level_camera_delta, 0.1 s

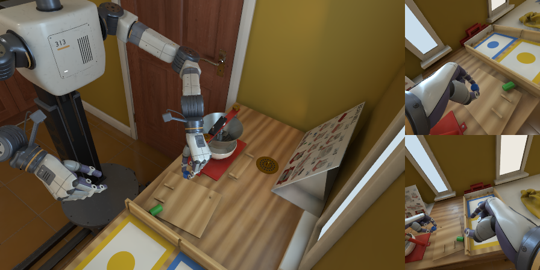R -221 570 411, 65 64 39, 52 0 -86, 18, tips 15 24 124, 15 70 125, 6 43 74, -10 40 66, -22 39 60. L 2 702 553, -27 94 -20, -57 1 82, 8, tips 15 -31 124, 16 -62 126, 7 -45 62, -10 -43 56, -22 -42 51. Base. Camera 1686, 5 69 72, 100 -8 0

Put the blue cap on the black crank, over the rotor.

R500500500500500500501t500500500i500499500m500500500r500500500l501501499 L521465541501488500492t501488497i502512497m500500500r500500500l501500500 B500500500
